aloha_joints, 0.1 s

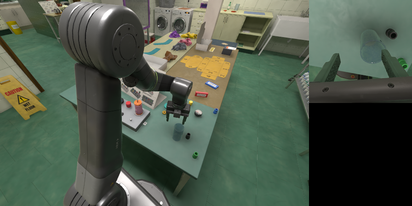R joints 84 32 93 0 55 -18, 40 -459 151, 0 0 -100, -91 -41 0, 75. Torso joints 472. Base. Head -52 45. Camera -121 -66 696, 43 -56 -71, -79 -62 0
[1.472, 0.564, 1.618, 0.004, 0.960, -0.321, 0.68, 0.472, 0.000, 0.000, 0.000, -0.908, 0.787]

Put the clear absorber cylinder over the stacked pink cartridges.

[1.524, 0.592, 1.624, -0.003, 0.926, -0.369, 0.68, 0.472, 0.000, 0.000, 0.000, -0.908, 0.786]
